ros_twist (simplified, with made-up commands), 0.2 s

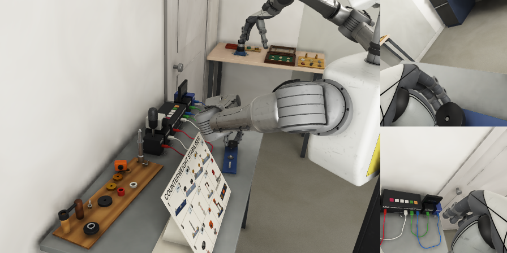R 650 -185 1324, 0 0 -100, 100 0 0, 104, tips 9 -10 133, 25 112 135, 7 113 135, -11 113 131. L 658 -131 868, 0 1 -100, -3 100 1, 44, tips 13 -19 134, 26 -80 135, 7 -79 135, -11 -47 60. Base. Camera -339 879 1703, 70 -53 -48, -59 -80 3

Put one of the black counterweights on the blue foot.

right_twist: {linear: {x: 0.000, y: 0.000, z: 0.000}, angular: {x: 0.00, y: 0.00, z: 0.00}}
right_gripper: {position: 0.104}
right_thumb: {thumb_x: 0.000, thumb_y: 0.000, thumb_z: 0.000}
right_index: {index_x: 0.000, index_y: 0.000, index_z: 0.000}
right_middle: {middle_x: 0.000, middle_y: 0.000, middle_z: 0.000}
right_ring: {ring_x: 0.000, ring_y: 0.000, ring_z: 0.000}
left_twist: {linear: {x: 0.005, y: 0.000, z: -0.024}, angular: {x: 0.00, y: 0.00, z: 0.00}}
left_gripper: {position: 0.029}
left_thumb: {thumb_x: 0.000, thumb_y: 0.000, thumb_z: 0.000}
left_index: {index_x: 0.000, index_y: 0.000, index_z: 0.000}
left_middle: {middle_x: 0.000, middle_y: 0.000, middle_z: 0.000}
left_ring: {ring_x: 0.000, ring_y: 0.000, ring_z: 0.000}
cmd_vel: {linear: {x: 0.000, y: 0.000}, angular: {z: 0.00}}
